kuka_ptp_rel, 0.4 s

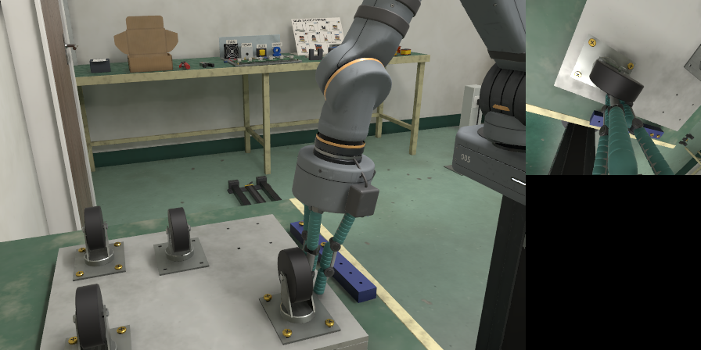R joints -42 36 29 123 -16 23 -64, 533 125 827, 16 -5 -99, 95 -27 16, 14. Torso joints 695. Base. Camera 754 652 1215, -26 -90 -36, -96 29 -2

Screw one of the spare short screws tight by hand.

PTP_REL {A1 7.29, A2 -7.32, A3 -1.75, A4 3.93, A5 7.95, A6 -3.52, A7 -22.12}
GRIP(28.6)
